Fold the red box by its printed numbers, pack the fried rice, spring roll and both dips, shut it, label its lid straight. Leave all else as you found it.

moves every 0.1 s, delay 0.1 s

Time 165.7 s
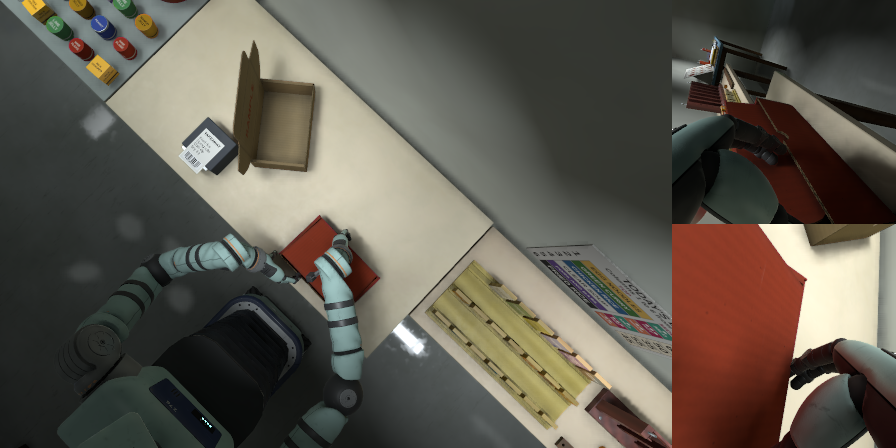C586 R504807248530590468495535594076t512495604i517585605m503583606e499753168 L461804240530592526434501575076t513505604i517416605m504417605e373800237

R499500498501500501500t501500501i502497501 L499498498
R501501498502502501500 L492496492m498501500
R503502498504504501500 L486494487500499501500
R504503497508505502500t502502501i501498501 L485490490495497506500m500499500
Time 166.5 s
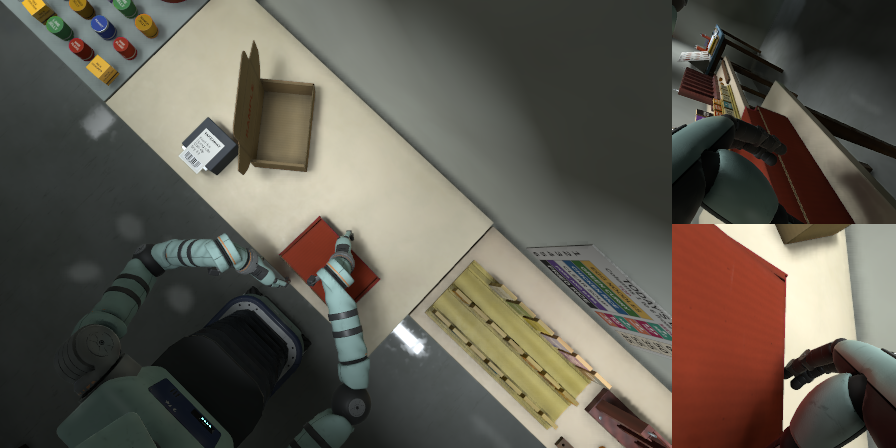C586 R505809248525595480504519598078t513493604i518583606m503583606e504756162 L453799237515598515428500569076t513505604i517416605m503417605e371795244

R500504497507501500500 L494486506493497507500
L496491504496498504500
Rt501506501
R500502499501500501500
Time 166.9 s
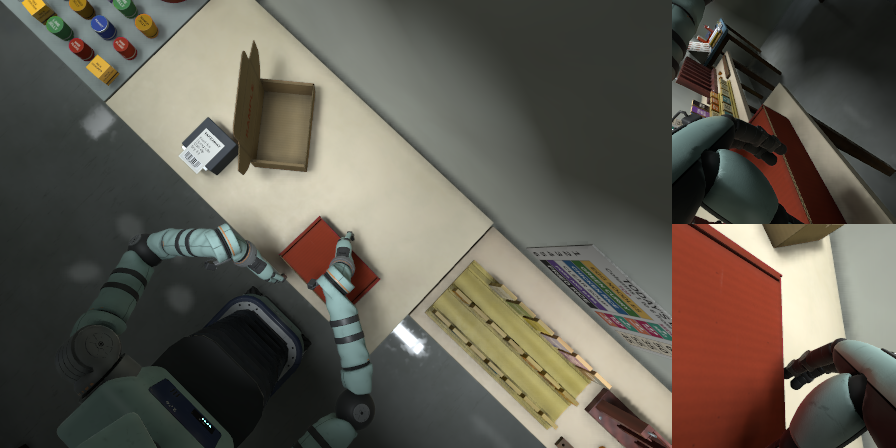C586 R505809248525596486505513599078t513493604i518584606m503583606e506758158 L451795239507599508426500567076t513505604i517416605m503417605e371788250

hold
Rt502507502
hold
Rt502508502 L501499499
L501500499
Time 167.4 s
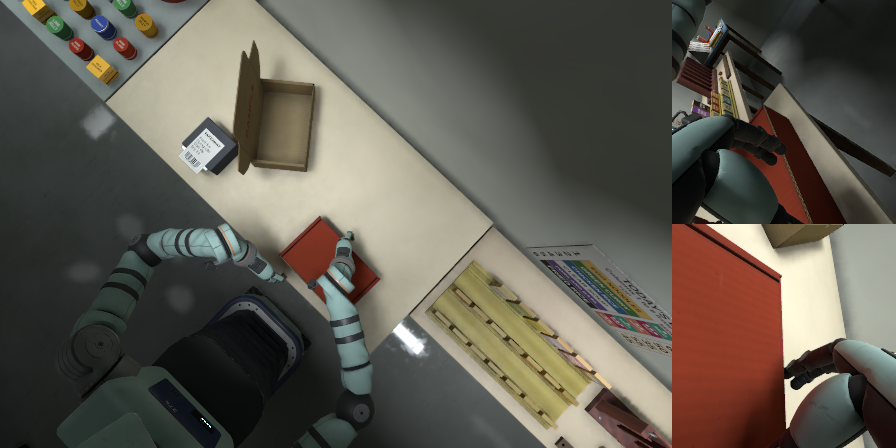C586 R505809248524596487505513599078t513493604i518583606m503583606e506758158 L451795239507599508426500567076t513505604i517416605m503417605e371789250

Rt502508502
L500499499
Rt502509502
hold
R501491497t501507500i500496499m500495499 L490501507506505501500t500494500i500506500m500505500
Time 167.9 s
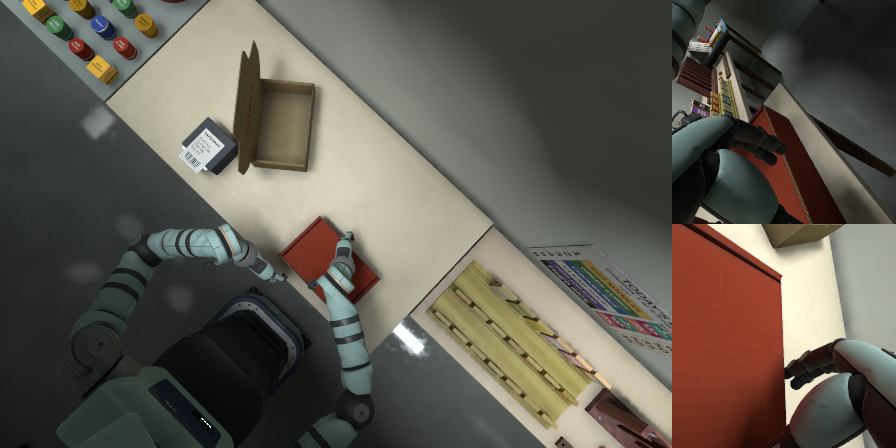C586 R505809247524596487505513599077t513494605i518583606m503583606e506758158 L451795239507599508426500567076t513505604i517416605m503417605e371789250

R501474493t500512500i500490500m500490500 L472504521516513503500t500489500i500511500m500511500e482492509
R502468482502499502500i500490500m500489500 L460506530523518504500t500488500i500511500m500512500e472490509
R504477467503498504500t499508499i500489500m500488500 L456507533526520504500t500489500i500511500m500512500e467491506
R506488456504498505500t500502500i500498500m500499500 L455507533526521505500t500488500i500511500m500512500e466495501
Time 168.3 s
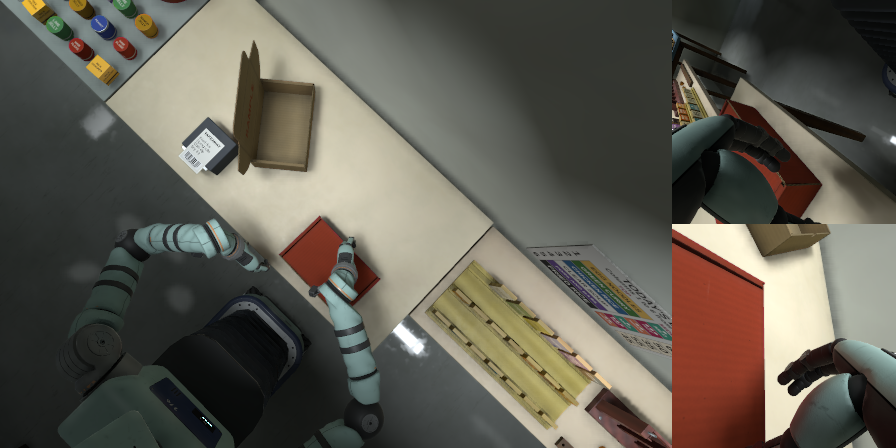C586 R506800243523597489503510599056t513505605i518574606m503573606e511754154 L439797250508595531441479578055t513494605i517427605m503427605e363786253

R508493452503497505500t500514499i500491499m500495499 L456507533526521505500t500488500i500511500m500512500e465500495
R509495453503497505500t500503500i500497500m500497500 L456508534527520505500t500489500i500512500m500512500e464505488
R508495454503498505500t499500500i500499500m500498500 L455509535527520505500t500492500i500506500m500505500e465512478
R507495453503497505500t501512498i500491499m500494499 L454509535527520505500t500497500i500505500m500504500e467519468
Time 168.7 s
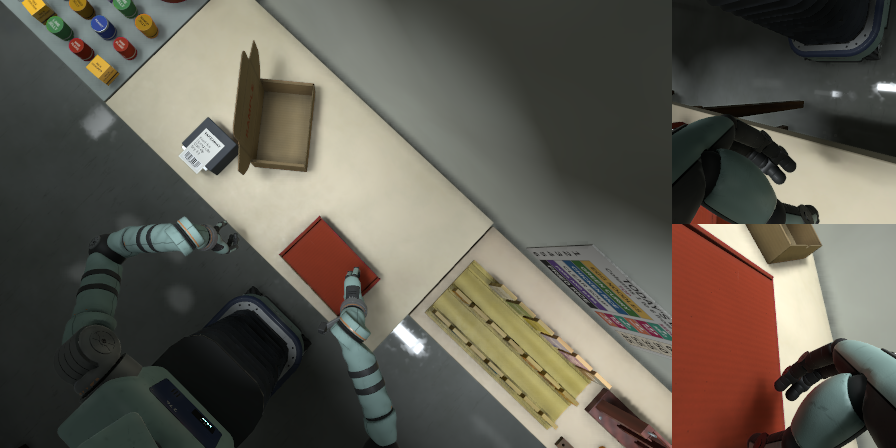C586 R510797220516599496499504600043t513512605i518567605m503568605e522754127 L418801269519574565471441576026t513480605i517442606m503442606e343788248

R507494453503497506500t500499500i500499500m500499500 L454509535527520505500t500500499e471524459
R508495453503497506500t500499500 L454509535527520505500t500494498i500507498m500504499e475526453
R508495453503497505500 L454510536527520505500t500498500i500501500m500501500e477522451
R508495454503498505500i500502500 L453511537527519505500t500495499i500503499m500502499e476514453
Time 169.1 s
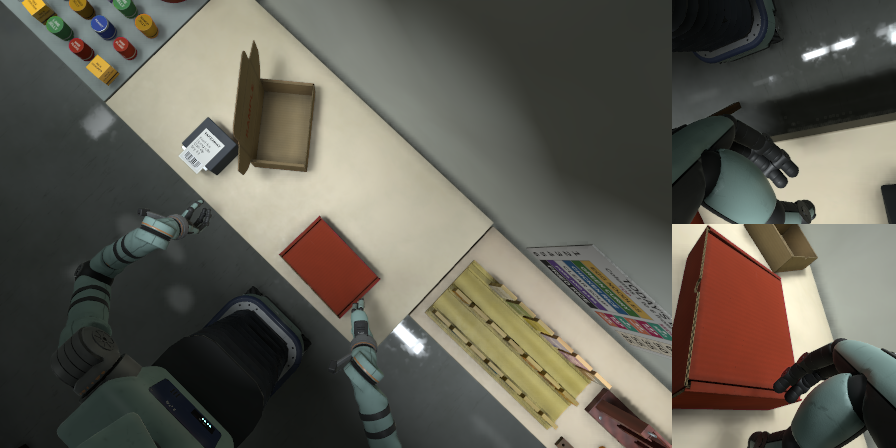C586 R513795200509600503494498600040t513513604i518566605m503566605e523751104 L399805285539547579496415552019t513477604i517446605m503445605e330798228

R508494454503498505500 L452510538527519505500t501491498i500505499m500503499e474506457
R508495454503497505500 L460511539525518505500t500501500i500498500m500499500e482502470
R508495454503497505500 L476513540521514504500e495502487
R506496465502498504500 L489512531514508503500t499506502
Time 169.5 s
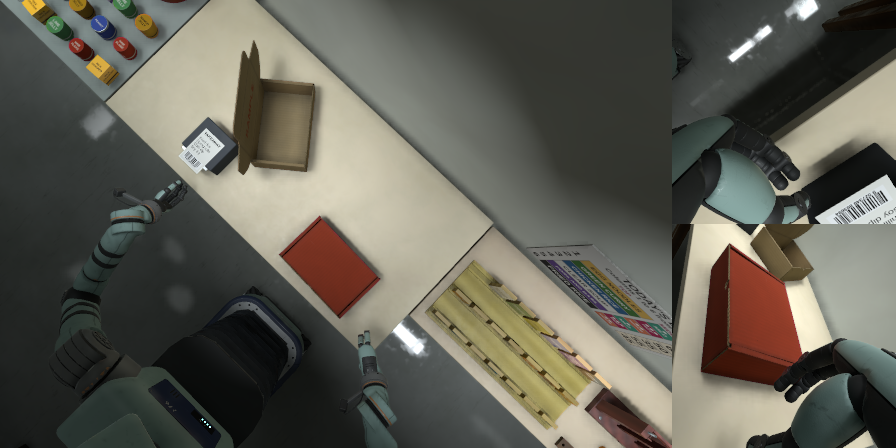C586 R515793183502600508491493599042t513512604i518566605m503567605e520744087 L385809300557524579510403522014t513473603i517447604m503446605e323799217

R504498483 L496506515507503501500
hold
hold
hold
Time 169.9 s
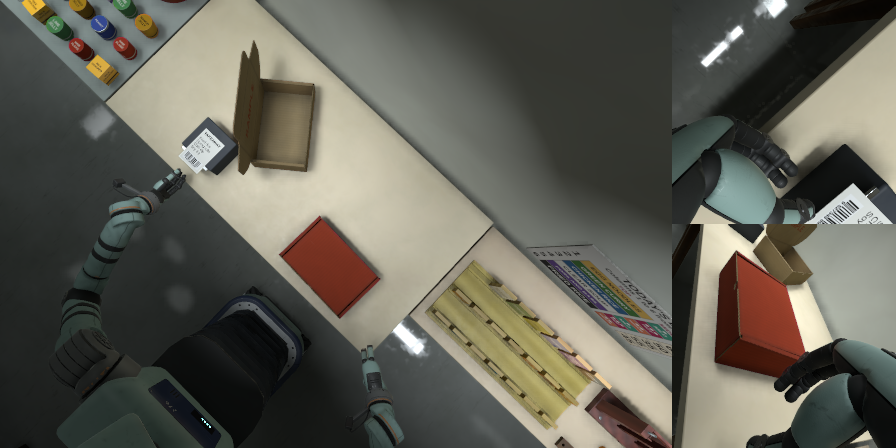C586 R517793176500600509490491599042t512512604i518566605m503567605e517738078 L383811306561517578512402513022t512478605i517444605m503444605e323799216

L507497506500500500500t500494499i500504500m500505500
L514497513
L516497516t500494500e516501519
L515497515500501500500i500504500m500505500e516501517
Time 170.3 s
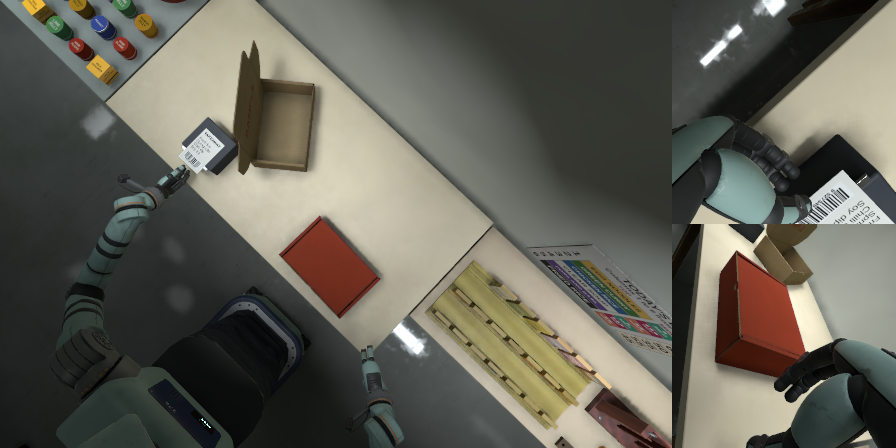C586 R517793176500600509490491599042t512512604i518566605m503567605e517738078 L388810311561518578512402513013t513473604i517447605m503448605e327799222

L509497508t500497500i500504500m500505500
Lt500496500m500505500
L499499499t500495500i500504500m500505500
Li500504500m500505500
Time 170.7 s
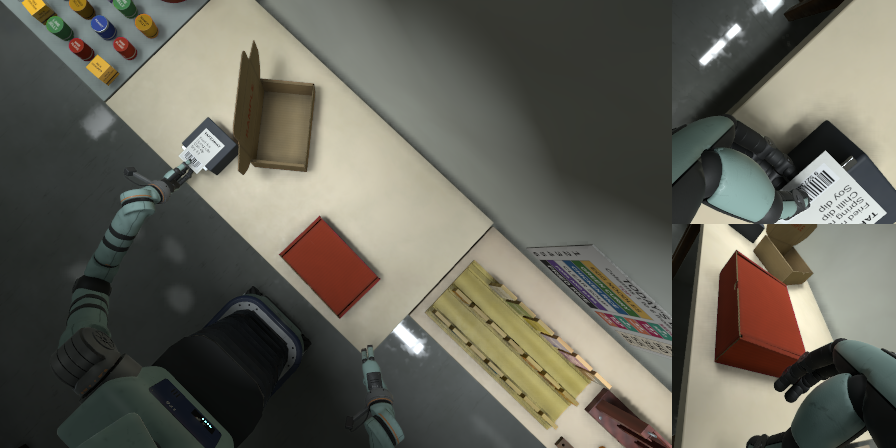C586 R517793176500600509490491599042t512512604i518566605m503567605e517738078 L391810313561517577512402512004t513469605i517451605m503454605e329799224

Lt500495500i500504500m500504500
Lt500495500i500505500
Lt500498499i500503500
Lt501495498i500502499m501502499
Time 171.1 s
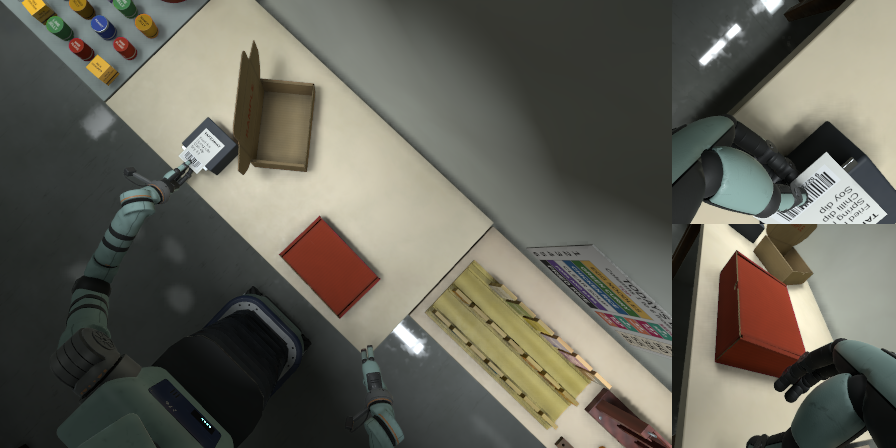C586 R517793176500600509490491599042t512512604i518566605m503567605e517738078 L391810313561517577512402512000t513467605i517456606m503456606e329800224

Lt501493497i500502498m501503498
hold
Lt500492498i500503499m500504499
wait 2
Lm500504498
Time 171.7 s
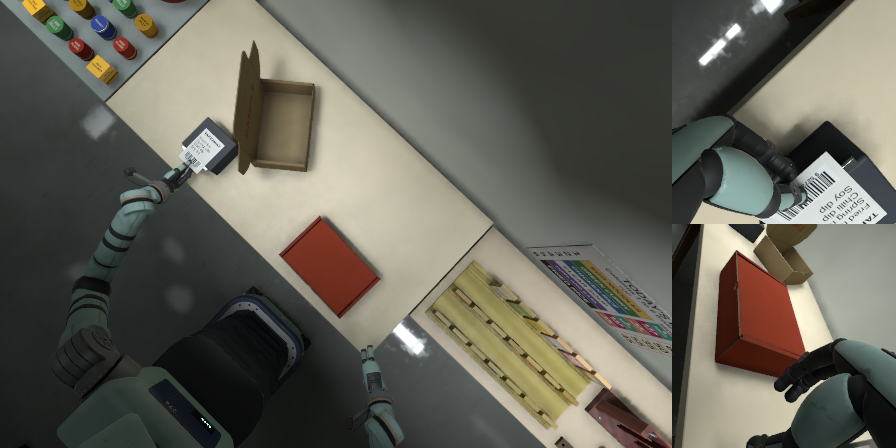C586 R517793176500600509490491599042t512512604i518566605m503567605e517738078 L391810313561517577512402512000t513466605i518456605m503457606e329800224

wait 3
R498499507500497500500 L500491501495500504500
R497499515500495499500 L500482501491500508500
R498499518500495499500 L501475501492500509500
R498498518499495499500 L500468500494500507500e500480527
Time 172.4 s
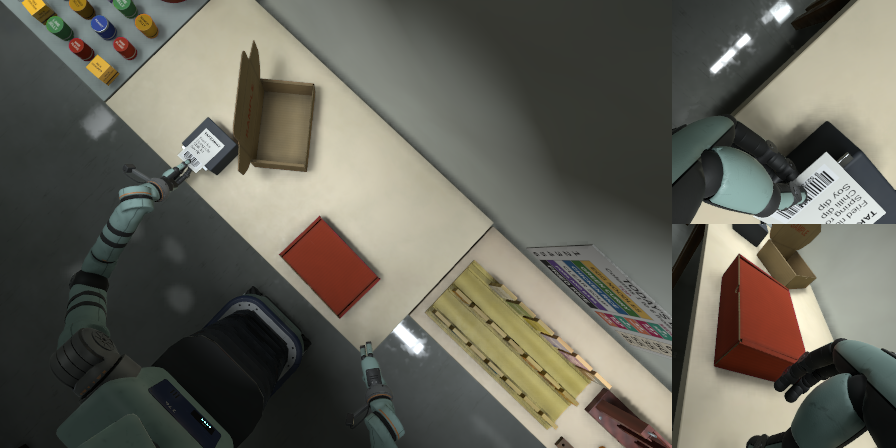C586 R516793181500600508485492599042t512512604i518566605m503567605e519742083 L391806314560528575520404520000t513466605i518456605m503457606e329794233

R498498517500495498500 L500461496e498480523
R497498516500494498500 L502458489499500501500e495480518
R497499516500494498500 L510470471e494488509
R498499517500495498500 L520484453e494496500
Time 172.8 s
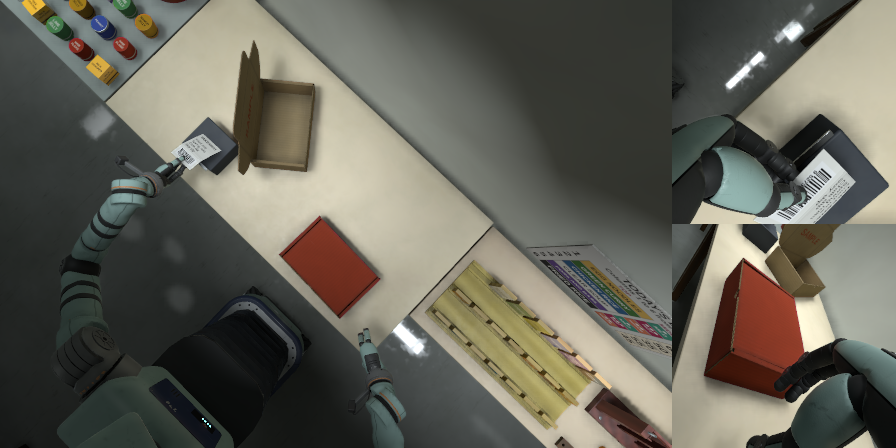C586 R515793188501600507478493597042t512512604i518566605m503567605e521746089 L392792312558534574524406524000t513466605i518456605m503457606e327787240

R498499518500495499500 L528493446e499499500
R498498517500495499500 L533496446e506499505
R498499517500495498500 L538499449e517499513
R498499518500495498500 L544499453e529500521
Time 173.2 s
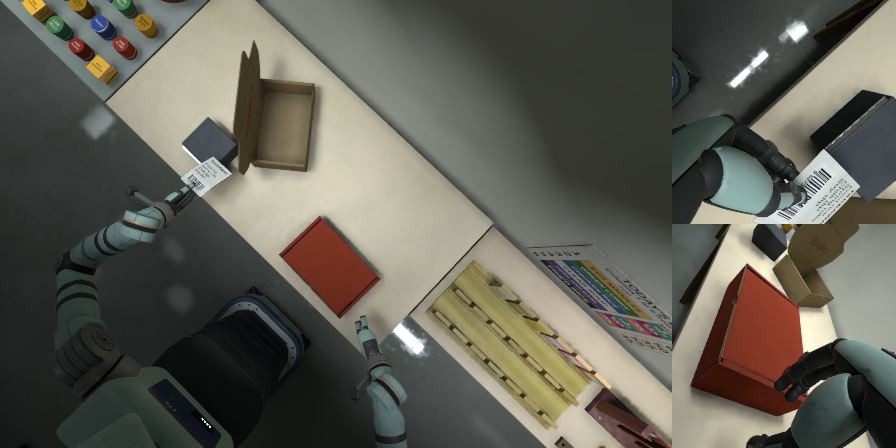C586 R515793197503600507469494595042t512512604i518566605m503567605e523750101 L405788287557534575525406524000t513466605i518456605m503457606e329786242

R498499518499495498500 L549499458499502499500e542500524
R498499517499494498500 L552499462e551500523
R498498517500494499500 L553498463e559500520
R497498517500495499500 L553498462499502500500e563499514
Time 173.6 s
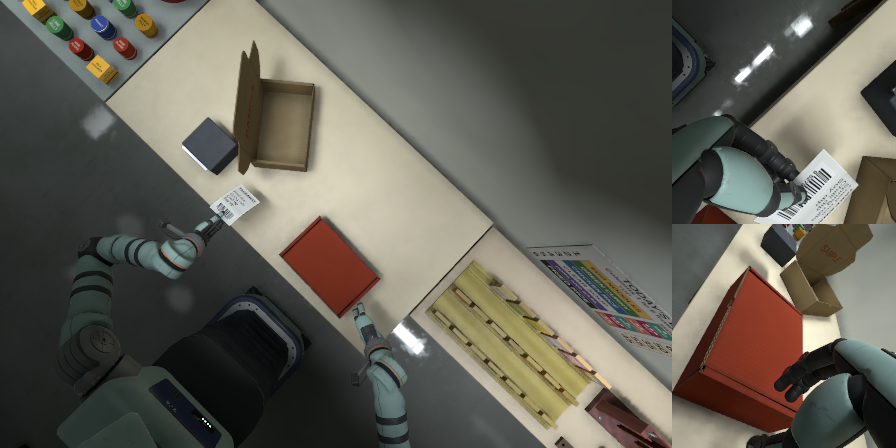C586 R514793205504600506460496592042t512512604i518566605m503567605e524752110 L426788270558534574524406524000t513466605i518456605m503457606e350785252

R497498517500495498500 L553498461e562488516
R497498517500495498500 L553497462e562475519
R497499517500495499500 L553498462499502499500e562470514
R498498517500494498500 L552498463e562477501
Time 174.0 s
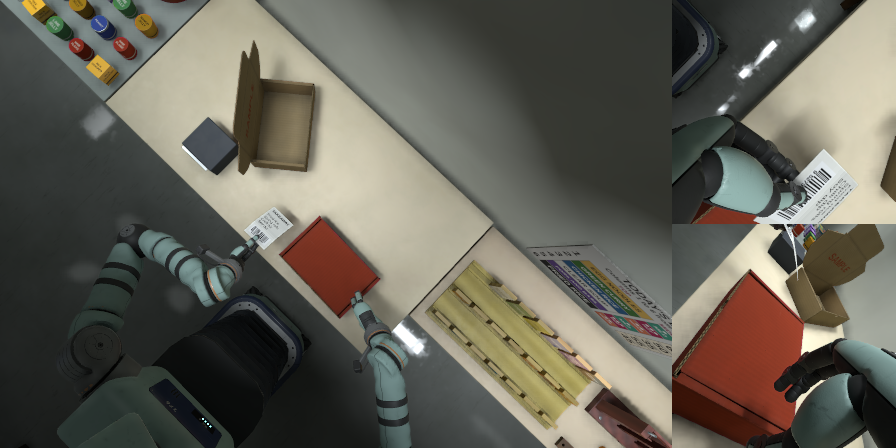C586 R514793213506600506453498588042t512512604i518566605m503567605e523753119 L449788254559534573525406524000t513466605i518456605m503457606e377776259

R498498517500494498500 L552498463499502500500e562488488
R497498517500495499500 L552498461e560486483
R497499517500495498500 L552498461500502499500e556486477
R497498516500495498500 L549497464500502499500e548492471
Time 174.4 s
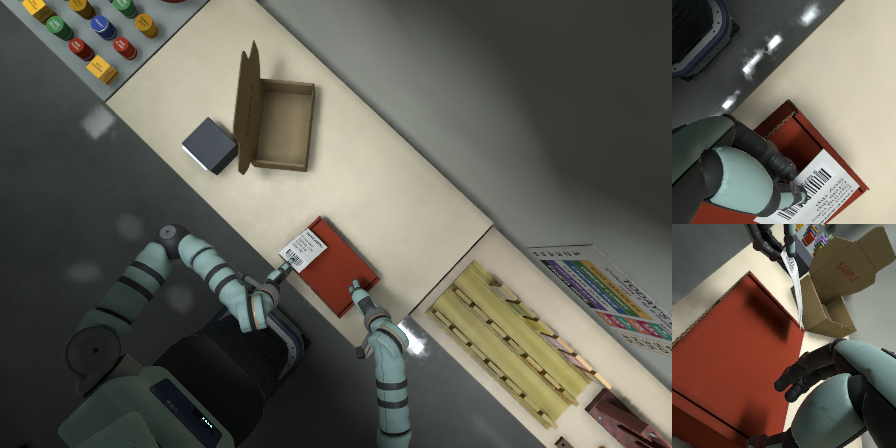C586 R513793221507600506446499584042t512512604i518566605m503567605e522753129 L472788238560534573525406523000t513466605i518456605m503457606e403769252

R497498510 L529498477
L509499490
L500498497
hold
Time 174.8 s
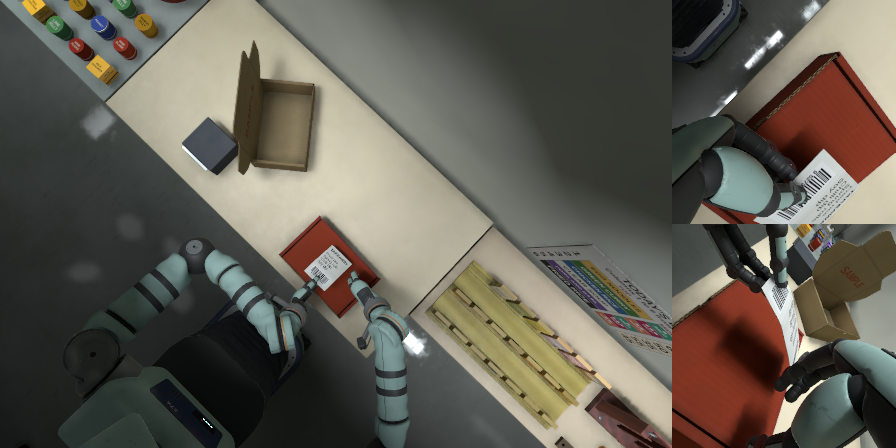C586 R513793225508599506443500582042t512512604i518566605m503567605e521753132 L483788230560534572525406523000t513466605i518456605m503457606e411768246

hold
hold
R496500510 L502509502503501503500
R492501521 L505519505505502506500
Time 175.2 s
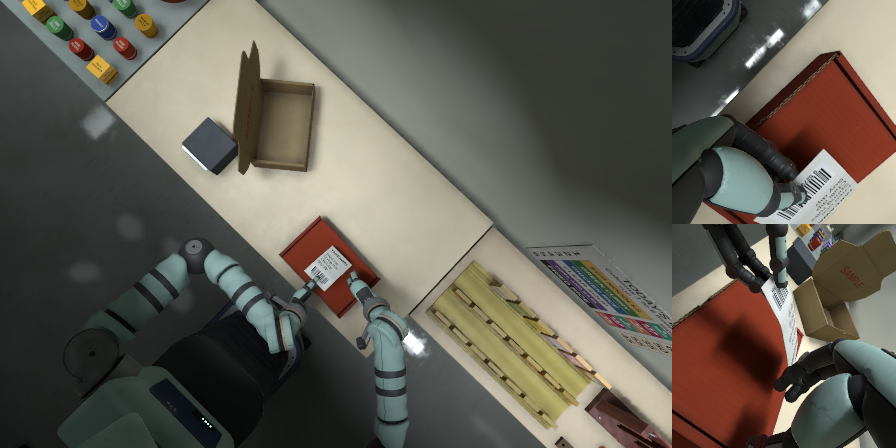C586 R513793225508599506443500582042t512512604i518566605m503567605e520754134 L483788231561534572526406523000t513466605i518456605m503457606e411769246

R489501525 L504520505503502506500
R487501526 L501517502499501505500
R478507528 L498515499495500507500
R470514530 L496512497491500510500
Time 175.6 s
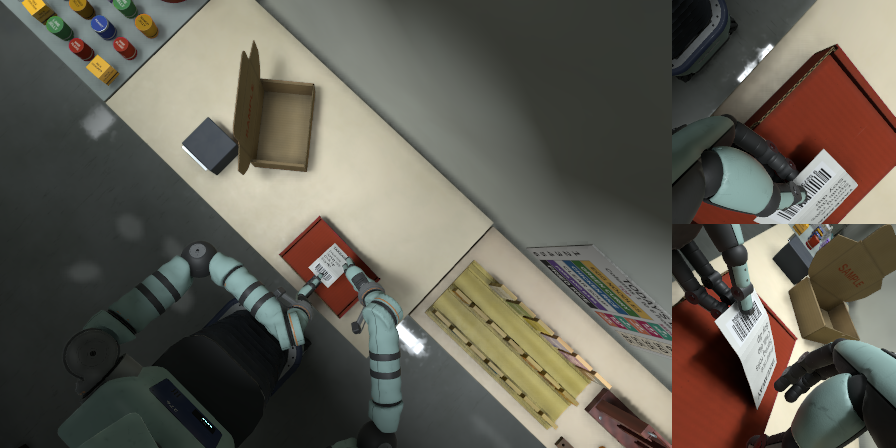C586 R508795237508600506443500582042t512512604i518566605m503567605e515755145 L485798232559538571535409520000t513466605i518456605m503457606e412771244

R473520523 L496509497489500511500
R482524513 L497505498489500510500
R491519505 L498501498493500506500
R497511501 L499499498498500502500
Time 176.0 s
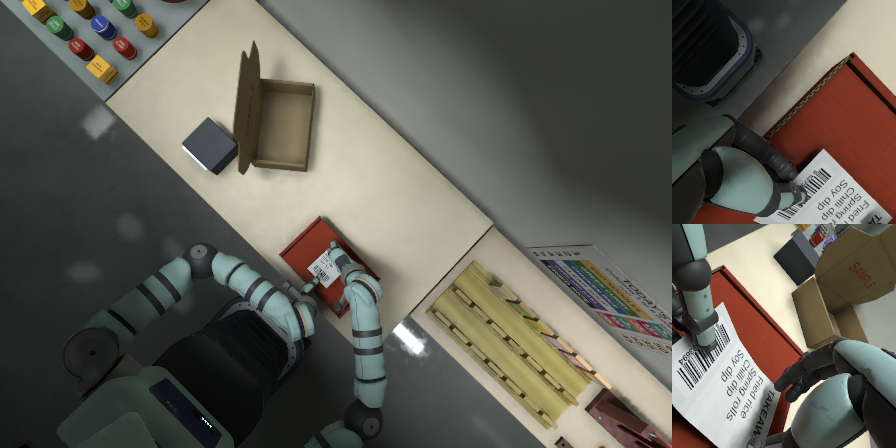C586 R499805245508600505443500582042t512512604i518566605m503567605e509760153 L484803231551557564548419533000t513466605i518456605m503457606e413770243

R499508499
R498507499
hold
hold
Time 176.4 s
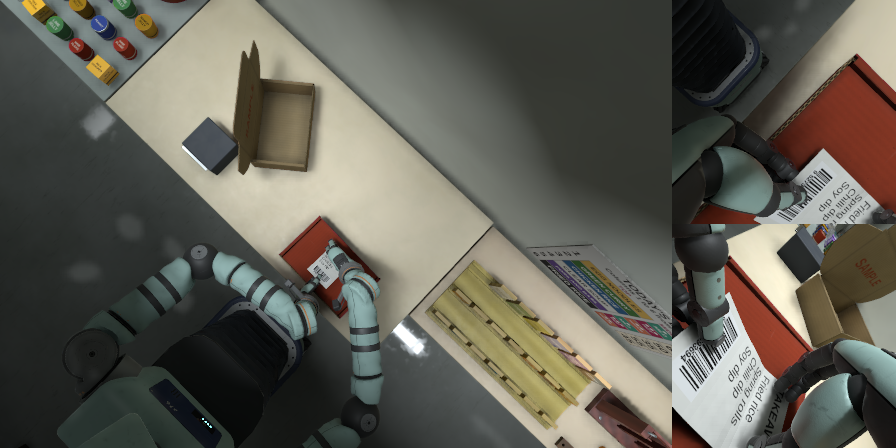C586 R498807246508599506443499582042t512512604i517566605m503567605e509761153 L484803231551558564549419533000t513466605i518456605m503457606e413769243

R500505499
Ri501502501
Lt501494498i500502499
Rt501501500 Lt500498500i500501500m500501500
Lt500501500i500499500m500499500
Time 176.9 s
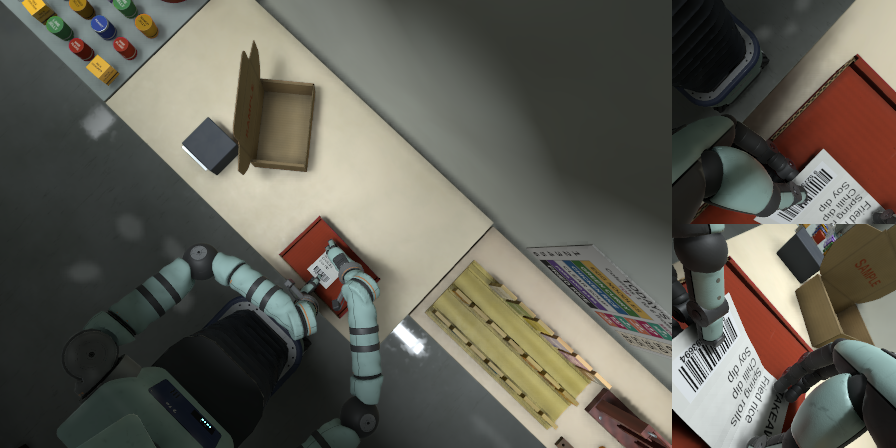C586 R498807246508599507443499582042t512512604i517566605m503567605e509761153 L484803231551558564549419533000t513466605i518456605m503457606e413770243

Lt500501500i500498500m500499500
Lt500502500i500498500m500498500
Rt501501500i501503500 Lt500503500i500497500m500497500
Lt500506500i500494500m500493499
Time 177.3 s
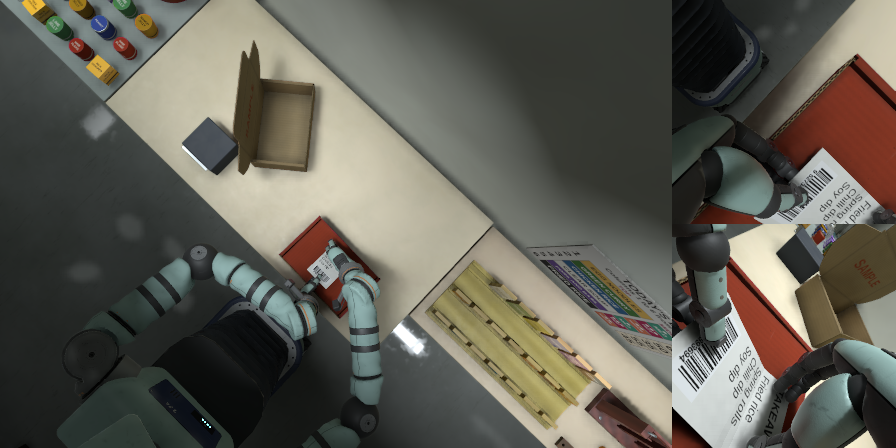C586 R498807246508599507443499582042t512512604i517566605m503567605e509761153 L484803231551558564549419533002t513468605i518453605m503455606e413770243

Lt500510499i500487499m500489499
Li500486499
Li500488499
Rt501500501 Li500492500
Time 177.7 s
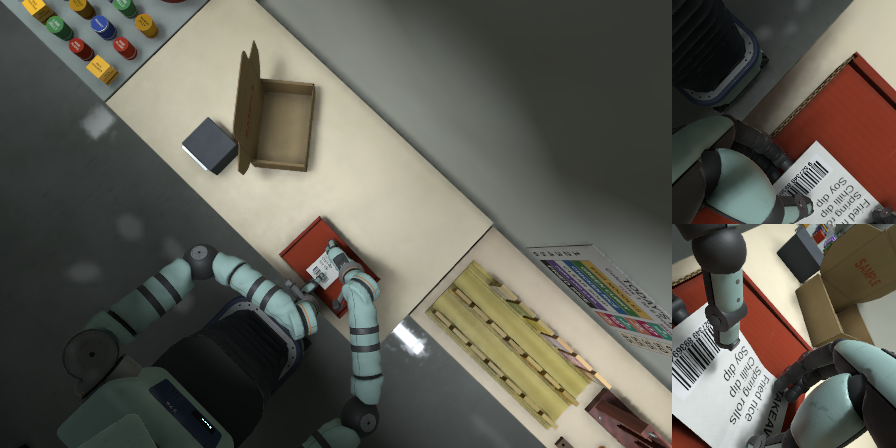C586 R498807246508599506443499582042t513512604i518566605m503567605e509761153 L484803231551557564549419533022t513477604i518440604m503444605e413770243

Li500501501m501499500
Ri501503501 Li500506501
hold
R499506499500499500500
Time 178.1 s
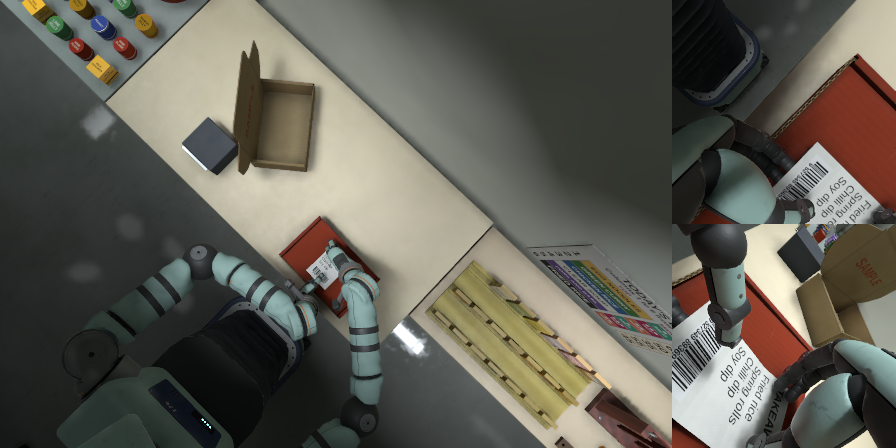C586 R498807246508599506443500582042t513513605i518566605m503567605e509761153 L484803231551557564549419533023t513478604i518442605m504443605e413770243

Li500502500
L499499500
Rt500499500 L497499499
L495499497
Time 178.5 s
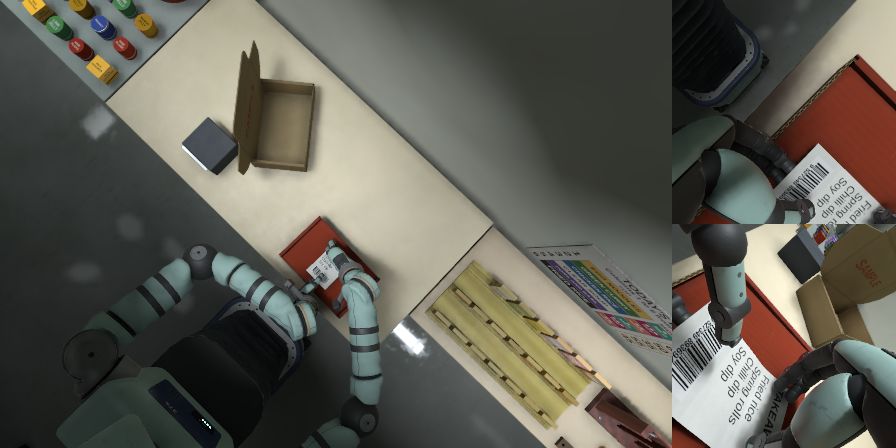C586 R498807246508599507443499582042t513512605i518566605m503567605e509761153 L483803231551557564549419533022t513478604i518444605m504443605e413770243

Rt500499499 L492498493m500501500e499503501
Ri500503500 L489498490e498502501
L492498493
hold
